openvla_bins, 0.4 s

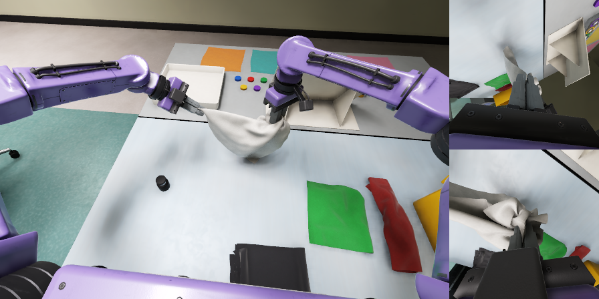R 162 -93 627, 1 58 82, 84 -45 31, 8. L -79 -125 640, 74 34 58, 42 -91 0, 6. Base. Head 6 54. Camera 684, 0 -58 -81

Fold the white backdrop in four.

124 162 126 129 130 130 13 125 159 124 135 131 134 0 128 128 128 128 128
